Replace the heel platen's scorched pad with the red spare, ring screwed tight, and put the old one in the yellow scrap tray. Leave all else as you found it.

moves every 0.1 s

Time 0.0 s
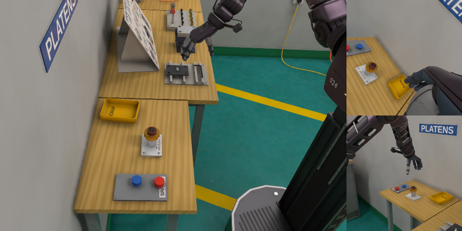C545 R531654481500600500404500471080t513490603i518589604m503590605r489590602l476588586e597570521

R501500499
hold
Ri501500500r500491501l500498501
Rm501500500r500464495l502480506
Ri502500500m502500500r502447473l505455497
Rr502457456l506449473
Rl503468461
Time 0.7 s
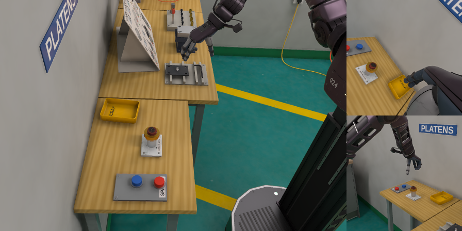C545 R531654481500600500404500471080t513490603i520589604m505590605r491536577l481542582e597570521

Rl502490471
Rl500500486
Rr500501496l501501495
B504500505
B514500517
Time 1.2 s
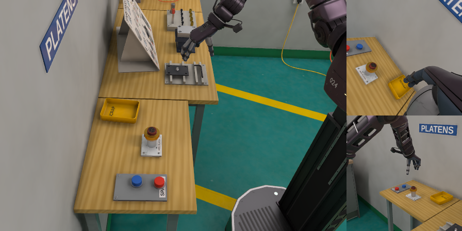C545 R531654481500600500404500471080t513489603i520589604m505590605r491534557l482533551e596570521

R499500498r500500499 B529501533
B543502549
B553503561
B558504567
B561504570
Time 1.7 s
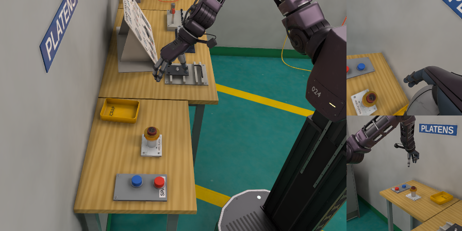C545 R505654449500600500411500454080t513489603i520589604m505590605r491534556l482533550e562570500

B559504568
B551503561
B542502550
B530501535
B516501518
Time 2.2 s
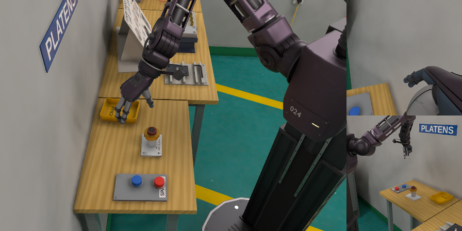C545 R484654409500600500421501438080t513489603i520589604m505590605r491534556l482533550e529570470

hold
hold
hold
hold
hold
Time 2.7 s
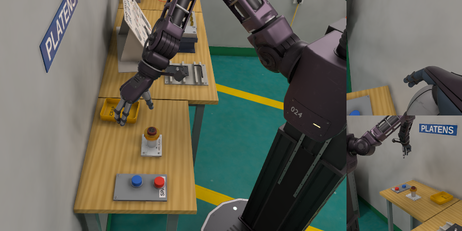C545 R484654407500600500422500437080t513489603i520589604m505590605r491534556l482533550e528570468

hold
hold
hold
R502500500
R501505499e500506500
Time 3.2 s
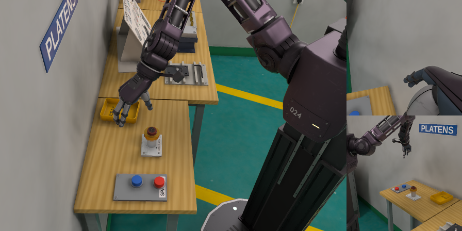C545 R483654406500600500422500437080t513489603i520589604m505590605r491534556l482533550e528570468

R501514499e500514500
R501522499e499522501
R501527499e497528502
R501527499e497528502
R501525499e499525501
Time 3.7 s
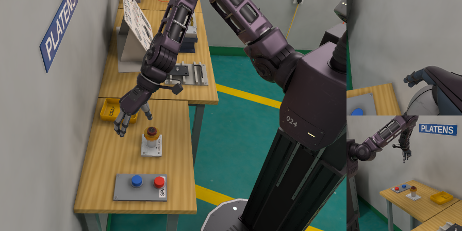C545 R483665406500600500422500437080t513489603i520589604m505590605r491534556l482533550e527581468

R501523499e500524501
R501523499e500524501
R501521500e501521500
R501515500e504516498
R501507499e505508498
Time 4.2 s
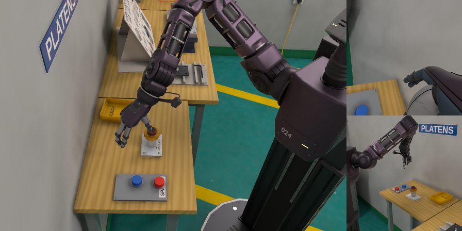C545 R483676406500600500423500437080t513489603i520589604m505590605r491534556l482533550e527592468

hold
hold
hold
R501501500
hold
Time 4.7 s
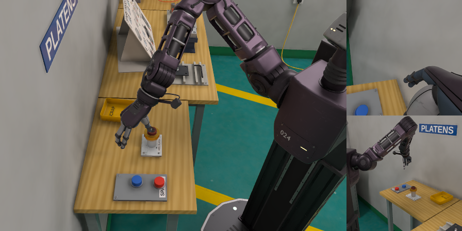C545 R483676406500600500422500437080t513489603i520589604m505590605r491534556l482533550e528593468

R501501501
R501503510501503500500
R502507526502509500500e506503515
R504511543503516500500e511505523
R507516554504520500500e514509530
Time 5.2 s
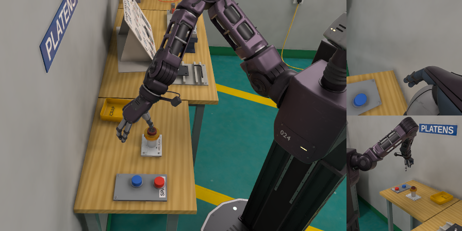C545 R483679416501600502416502446080t513489603i520589604m505590605r491534556l482533550e531594474

R512520555503522500500e516514534
R516522550500522500500e516517534
R517521539498520501500e514519530
R516518527498516501500e510518524
R513513515498511501500e506514516
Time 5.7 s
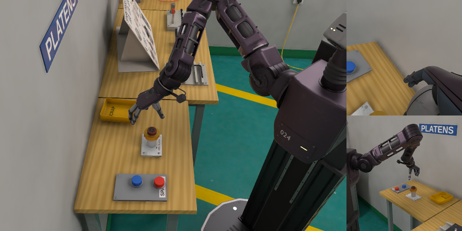C545 R491689438501600501403501478080t513489603i520589604m505590605r491534556l482533550e538602489

R507507507499506501500
hold
hold
hold
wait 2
R501499498
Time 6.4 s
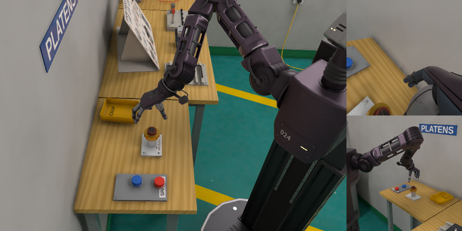C545 R492691440500600500401500483080t513489603i520589604m505590605r491534556l482533550e539604491

hold
hold
R501500499
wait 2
R502504502500502500500t500510501i500492501m500489500
R504511505500505500500t500511501
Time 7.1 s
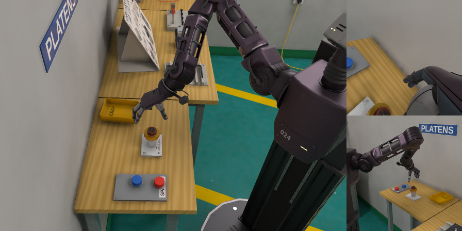C545 R493691440500600500401500484080t513492604i520587605m505587605r491534556l482533550e539605492

R504524504500508500500t500507501i500494501m500495500
R503535502500510500500t500501500i500499500m500499500
R501538500500509500500t500510501i500494501m500495500r500500498l500500499
R500534499500508500500t500502500i500497500m500497500r500500499l500499500
R500525499t500513501i500494501m500494500r500500499l500500499
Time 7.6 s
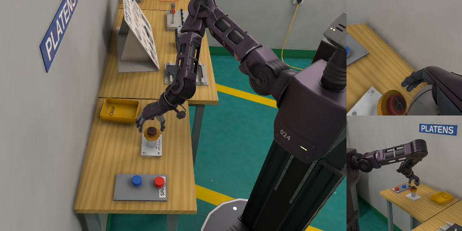C545 R494706442500600499400500498060t513504605i520577606m505577605r491534555l482533550e532622495

R501516499501502500500t500496499i500501499m500501500r500500501l500500501
R501507499t500496499
Rt500493499
R501500499t500497500
R501500499t500499500
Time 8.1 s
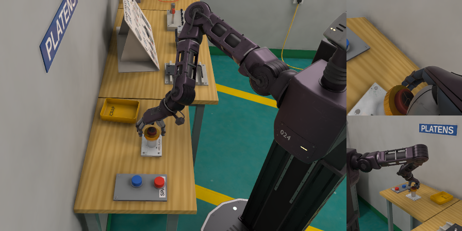C545 R494711442500600500400500500065t512500605i520578605m505578605r491534556l482533551e531626495

Rl500500499
R500499499t500512500i500487500m500488500
R501498498
R501497498t500511500i500494500m500490500
Rt501511500i499496500m500496499r500500499
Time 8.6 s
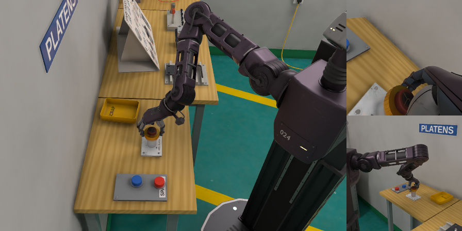C545 R494710442500600500400500500050t512507605i520570605m505570606r491534556l482533550e531626495

Rt502529495i499487499m500488497r500500497l501500498
R501498499500499500500t504544485i498477496m500479493
R501498499500497500500t504544484i498477495l501500498
R500498499500494500500t504546482i498473494m499474491r500500498l501500498
R500498499500490500500t503545483r500500498
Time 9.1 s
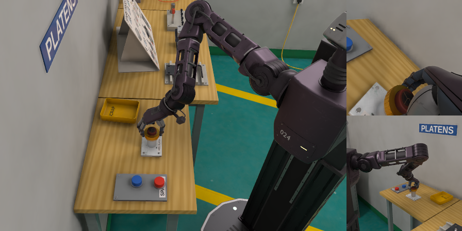C545 R494710442501600500400501495047t515510605i519570605m504569605r492533552l483533547e531625495

R500498499500484501500t502541486i499475495m500477493r500500498l500500498
R501499499500476501500t499535490i499480497m501482495r500500498l500500498
R501498498500467500500t496527494i500485498m502488497r500500498
R501498497500457500500t492519497i500489499m502492498r500500498l500500498
R501499496500447500500t490514498i501491500m502494499r500501498l500501498
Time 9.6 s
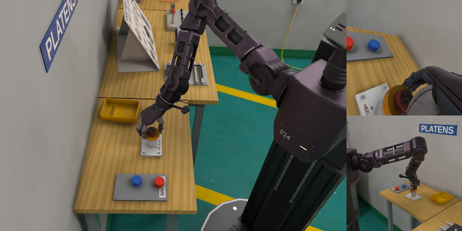C545 R494710442500600500417500444048t514508605i519570605m505569606r492533549l482533544e534617494

R502499497500442500500t491512498i501493499m501495499
R501498499500440500500t498515498i500492499m500493498r500501499
R500498499499440500500t503526495i499488498m500488497r500501500l500501500e486506489
R501498499500439499500t506541488i498480496m499480494
R501498499500441499500t506548482i498476494m499477492r500501499
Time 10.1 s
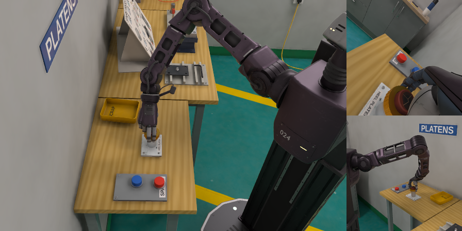C545 R494710441500600500507500400047t510509604i521568605m505569605r492535548l482535543e528616489

R501498498500440500500
R501498499500442500500t505545484i497476495m500477493
R501498500500442500500t505540488i497479496m500480494r499501499
R501498500500443500500t504532492i498483497m500484496l500501499e475506466
R501499499500442500500t503522496i498487498m500488497e472488449
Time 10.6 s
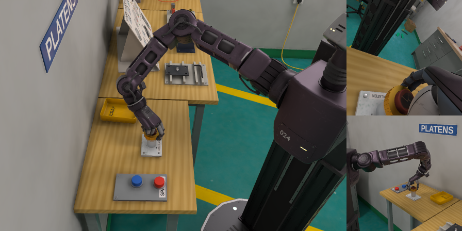C545 R494710442500600500589500454047t510509605i521569605m505569605r491536547l482535543e517626479

R501499498500441500500t503514498i499491499m500491498r500501499e474476436
R501498499500440500500t503511499i499493499m500493499e481473433
R501498499500440500500i499492499l500499500
R501498500500441500500t501520498i499488499m500489498r500500501l500499501
R501498500500440500500t501532493i498482498m500484496r500499501l501499501
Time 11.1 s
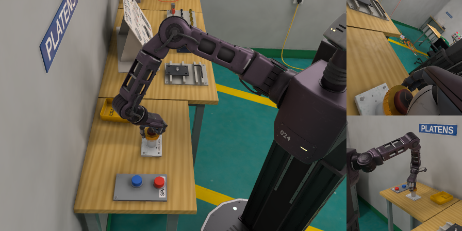C545 R494710441501600500585500553048t513508605i520569605m505569606r491536547l481535543e509616453

R501498500500440501500t503546484i498474495m499477493
R501498500500440501500t505548482i498473494m499475492e504485486
R501498500500441500500t505547482i498474494m500476492e505488500
R500499500500441500500t505544485i497476495m500478493e504495513
R500499499500440501500t504538489i497480496m500481495r500501499
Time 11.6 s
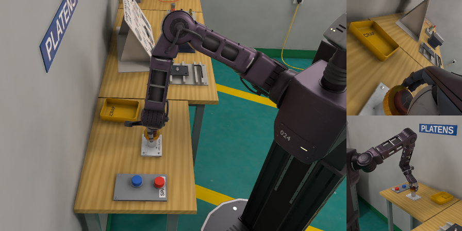C545 R494710442501600500496500600047t512509605i520569605m505568605r491536547l482535543e510610448

R500499499500440501500t503530493i498484497m500486496l500501499e505497522
R500499499500441500500t501521497i499488499m501490498e507498530
R500499499500441500500t500516498i500491499m501492498
R500498499500440501500t500513499i500492500m501494499
R501499498500446501500t500514498i500492499
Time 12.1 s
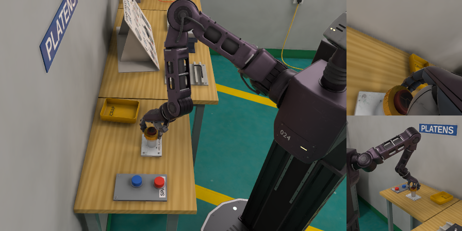C545 R494710442500600500412500547049t513508605i520569606m505569606r492537547l482536542e514608461

R501499498499456500500t501523496i499487498m500489497r500499501l500499501
R501499498500470500500t502536490i498480496m500482495
R501499498500485500500t504547483i497473494m499475492
Rt504547482
Rt505545483
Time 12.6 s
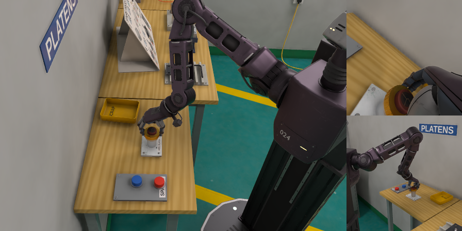C545 R494710442500600500401500513047t512510605i519570605m504569605r492536548l481535543e519607469

Rt504541486i499477495m501478493r500501499
Rt503530493i499483498m501484496
Rt501512499i500493500m500494499r500500499e501503505
R500499498500503501500t500499500i499501500m499500500r500499501e501505509
R500499499500512501500t500497500i499503500m499502500r500499501e499509508
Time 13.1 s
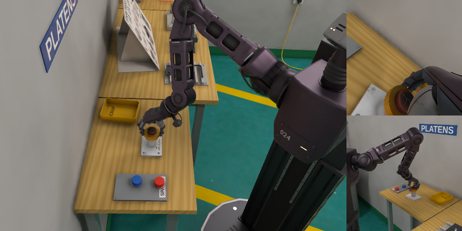C545 R494710441500600500401500514049t511508605i520571606m504571606r492536547l481535543e519608471

R500499499500523500500t500496500i499504500m500504500
R500499499500538500500t501490499i500510500m500510500r500500502l500499503e488508485
R500499499500551500500t501493500i501507500m501508500r500499503e484505471
R500499499500558500500t501497500i501501500m501502500e484503464
R501500499500559500500t501501500r500498503l501498503e487498459
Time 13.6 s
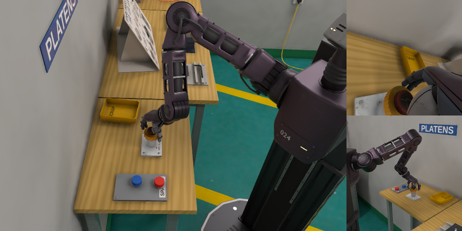C545 R494710441500600500440500580066t512500604i520578606m505579606r492534551l481534546e513611462

R501500500500559500500m500497500r500498503l501499503e491499466
R501499499500558500500t500501500
R502499500500558499500r500500502e495505485
R502499500500558499500l500500501
R502499500500558500500l500500501e496507494
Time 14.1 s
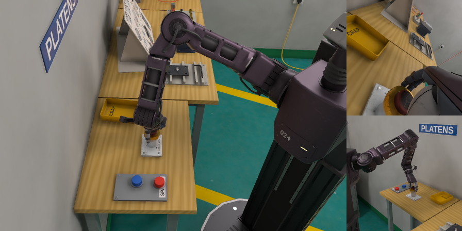C545 R494710441500600500527500596063t513501604i520577606m505577606r492533554l482533549e510612451

R502499499500559500500r500501501
R502499499500558500500e498509507
R502500500499558499500r500501501e499509512
R501500500499558500500
R501499500500558500500
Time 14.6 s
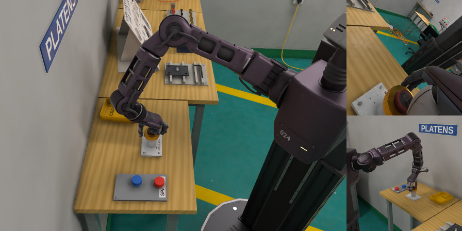C545 R494710441500600500597500526063t512501604i520577606m505577606r492534555l482533550e509617455

R502499500500558500500
R502499500500558500500
R502499499499558500500
R501499499500558500500
R502499499500557500500
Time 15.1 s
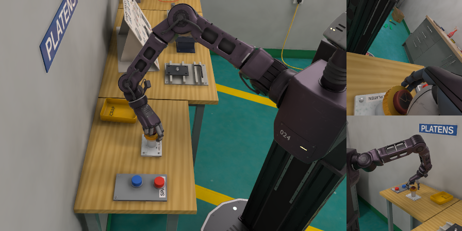C545 R494709441500600500565500424063t512501604i520577606m505577606r492534555l482533550e516618474

R502499499500558500500
R502499499500558500500
R501499500500558500500
R500499500500558501500
R500499500500558501500
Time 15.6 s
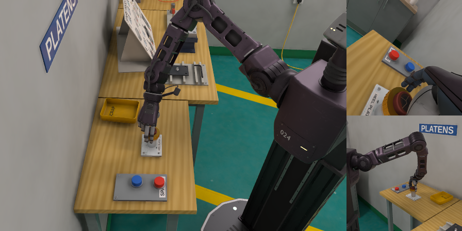C545 R494709441500600500479500402063t512501604i520577606m505577606r492534555l482533550e528612487

R500500500500558500500
R500500500501558500500
R500500500501558500500e511528521
R500499499501557500500
R499499499501548501500
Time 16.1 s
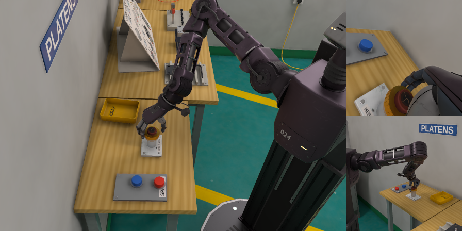C545 R495709441501600499403501475063t512501604i520577606m505577606r492534555l482533550e536622498

R498499499501537501500
R498499500501521501500
hold
hold
R500499499
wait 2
